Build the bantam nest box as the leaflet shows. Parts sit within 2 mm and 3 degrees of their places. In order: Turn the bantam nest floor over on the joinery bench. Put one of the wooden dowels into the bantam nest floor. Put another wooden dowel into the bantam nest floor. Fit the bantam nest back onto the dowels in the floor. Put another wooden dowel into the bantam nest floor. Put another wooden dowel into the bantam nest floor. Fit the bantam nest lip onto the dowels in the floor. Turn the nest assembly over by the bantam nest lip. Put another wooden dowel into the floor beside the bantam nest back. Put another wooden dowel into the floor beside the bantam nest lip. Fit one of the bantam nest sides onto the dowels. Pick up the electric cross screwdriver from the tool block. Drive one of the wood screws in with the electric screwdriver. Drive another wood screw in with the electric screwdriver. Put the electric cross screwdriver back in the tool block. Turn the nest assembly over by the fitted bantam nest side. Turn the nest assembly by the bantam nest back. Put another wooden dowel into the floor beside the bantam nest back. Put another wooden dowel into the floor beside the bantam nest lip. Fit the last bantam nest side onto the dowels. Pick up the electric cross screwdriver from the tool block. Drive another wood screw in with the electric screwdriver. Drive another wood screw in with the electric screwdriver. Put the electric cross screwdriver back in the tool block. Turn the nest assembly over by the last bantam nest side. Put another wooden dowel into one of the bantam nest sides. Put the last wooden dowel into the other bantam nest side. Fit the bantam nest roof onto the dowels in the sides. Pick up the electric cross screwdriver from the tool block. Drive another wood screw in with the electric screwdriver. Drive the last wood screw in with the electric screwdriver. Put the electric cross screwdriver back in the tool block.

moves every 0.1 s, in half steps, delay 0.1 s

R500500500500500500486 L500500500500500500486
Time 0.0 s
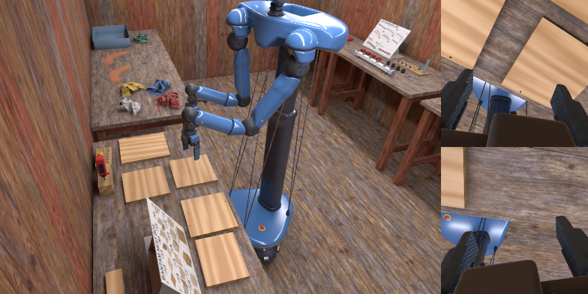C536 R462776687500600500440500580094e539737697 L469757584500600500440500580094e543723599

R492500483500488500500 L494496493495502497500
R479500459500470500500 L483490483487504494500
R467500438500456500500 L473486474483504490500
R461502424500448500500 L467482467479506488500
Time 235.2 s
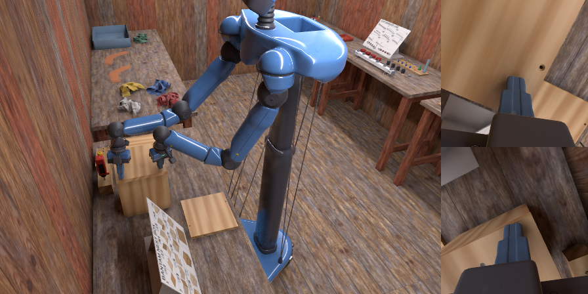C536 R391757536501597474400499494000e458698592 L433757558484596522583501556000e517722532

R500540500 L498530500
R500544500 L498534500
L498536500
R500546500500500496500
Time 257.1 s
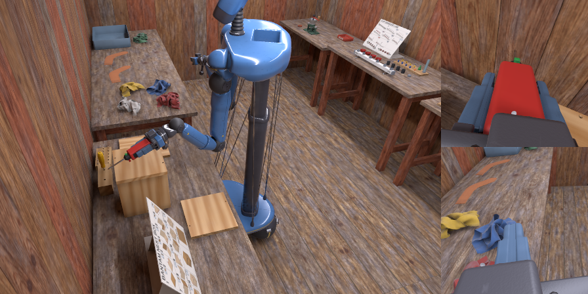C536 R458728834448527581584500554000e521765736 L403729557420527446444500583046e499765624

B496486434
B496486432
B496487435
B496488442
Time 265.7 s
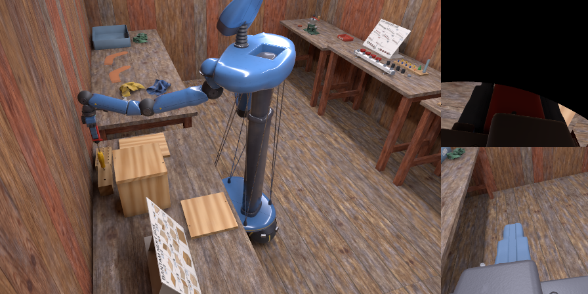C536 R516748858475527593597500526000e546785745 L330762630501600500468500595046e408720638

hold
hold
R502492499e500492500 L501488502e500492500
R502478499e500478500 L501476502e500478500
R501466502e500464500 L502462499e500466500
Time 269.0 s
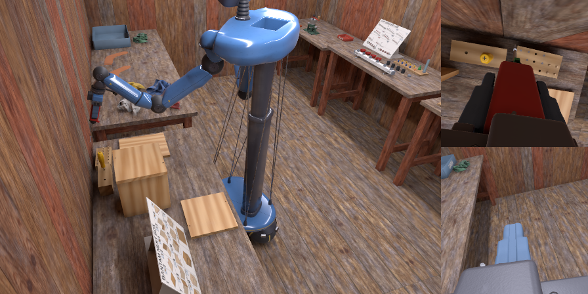C536 R516713858475527593597500526000e546750745 L342724622463592490471498596046e428721637

L561488482489502539500
L568488481488500545500
L571484481487500549500
L571478478485500553500
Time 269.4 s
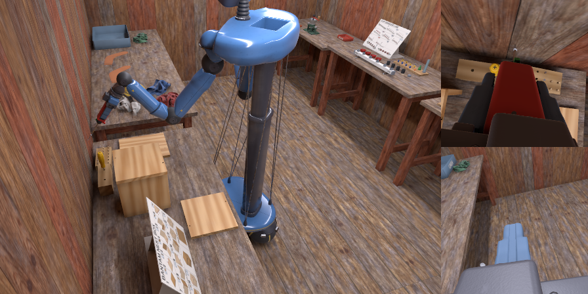C536 R516713858475527593597500526000e546750745 L354722618439578485472497596046e444734637

L570474477483500554500
L568472478482498550500
L564472482483498544500
L551476485488498535500
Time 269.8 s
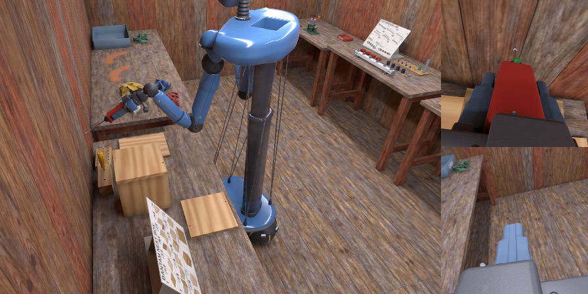C536 R517713858475527593597500526000e546750745 L371717613413542476473499596046e480749642

L537482491491498526500
L519490497
L504496499498500504500
hold
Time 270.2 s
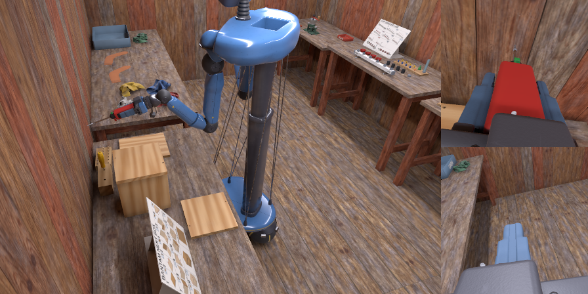C536 R517713858475527593597500526000e546750745 L378714611408527473472500596046e490750645

hold
B500500501
B500493508
B500481520
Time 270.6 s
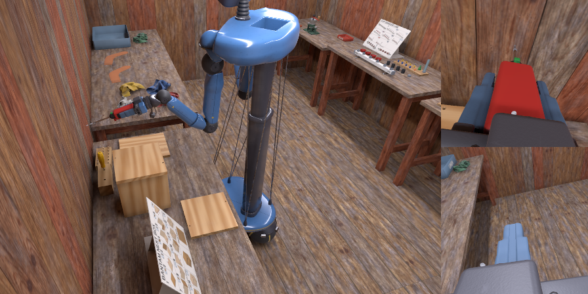C536 R516713858475527593597500526000e546750746 L378714611408527473472500596046e491750645

B499468532
B499460540
B500456544
B501458542
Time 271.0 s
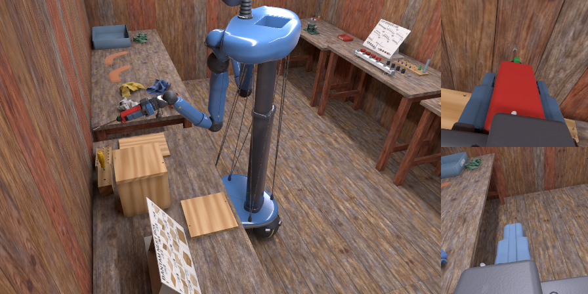C536 R505713867465526590593500536000e546750761 L393714607411527463462500592046e503750654

B500465536
B500477525
B500490512
hold
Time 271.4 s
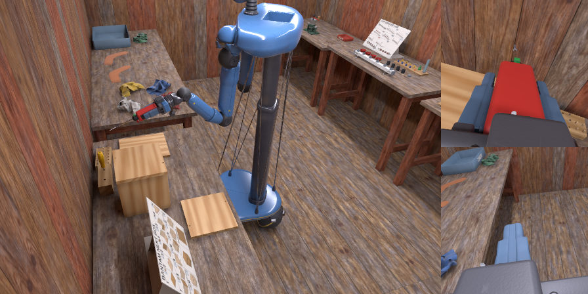C536 R494714877457527586589500545000e545750772 L408713607415527455453500588046e511750662

L500502491
hold
hold
hold
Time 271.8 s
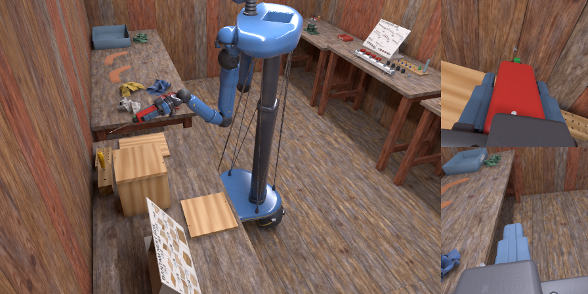C536 R493712874457526586589500545000e545750771 L407714605415527455453500588046e511750661

hold
hold
hold
hold
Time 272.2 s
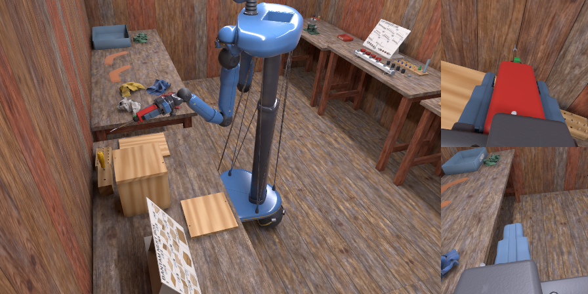C536 R494713876457527586589500545000e545750771 L408714606415527455453500588046e511750661

hold
R501492502e500492500 L501490502e500492500
R502478503e500478500 L502474503e500478500
R501468502e500466500 L501464502e500466500
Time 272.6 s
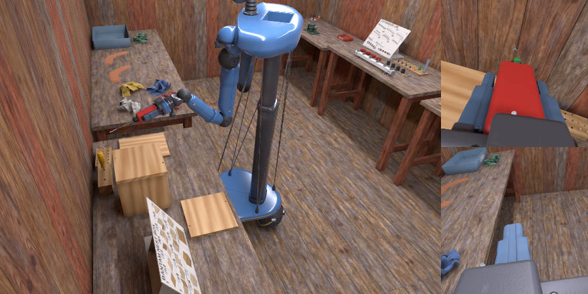C536 R494711875457527586589500545000e545748771 L408713606415527455453500588046e511748661

R502470499e501466497 L502466499e500466500
R502480499e501478497 L502478499e503478501
hold
hold
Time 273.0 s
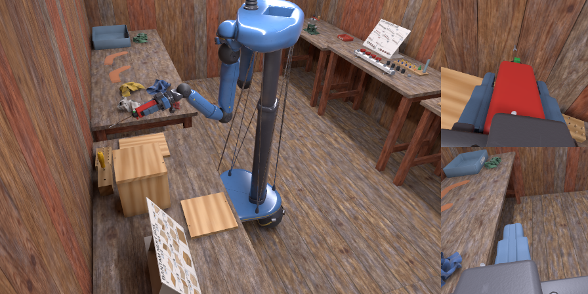C536 R494706875457527586589500545000e546743771 L408707606415527455453500588046e511743661

hold
hold
hold
L483500486504500491500
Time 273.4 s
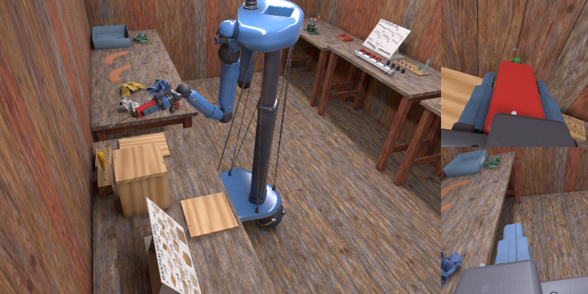C536 R494706875457527586589500545000e545743771 L408707606415527455453500588046e511743661

L463504470509500479500
L447508459510502469500
L440512454512504464500
L439508452517504461500
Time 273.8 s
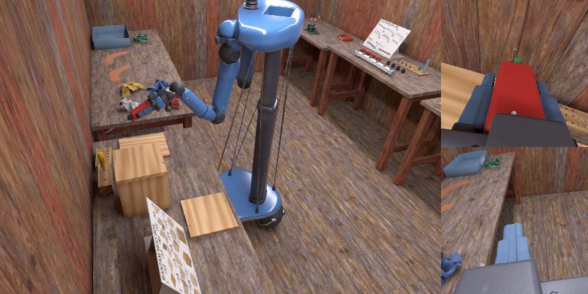C536 R494706876457527586589500545000e545743771 L401708600420541457454502589046e497741653

L442502454518502458500
L448498456518504458500
L450496457518504458500
L457494460518504458500
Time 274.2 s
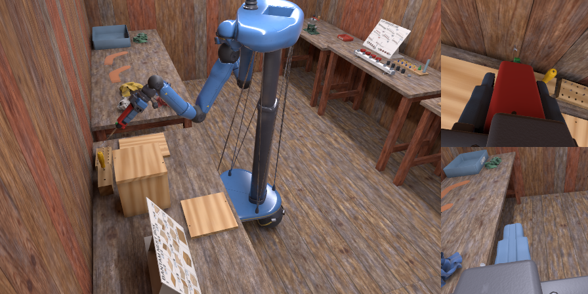C536 R494706875457527586589500545000e545743771 L386711588439573469458504591046e466723634

L462492464517504461500
L466492468517504465500
L473492472516504468500
L477490476513504470500
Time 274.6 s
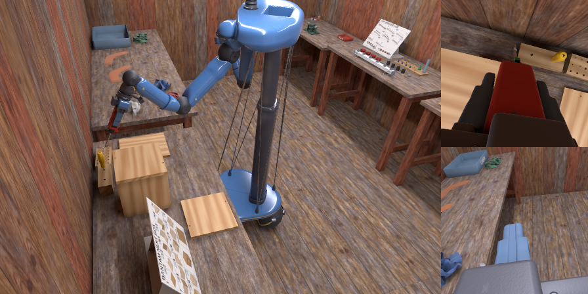C536 R494706875457527586589500545000e545743771 L377710580464591482462503593046e451703623

L484488479513504470500
L491490484514504472500
L498492488513504474500
L505494493510504474500
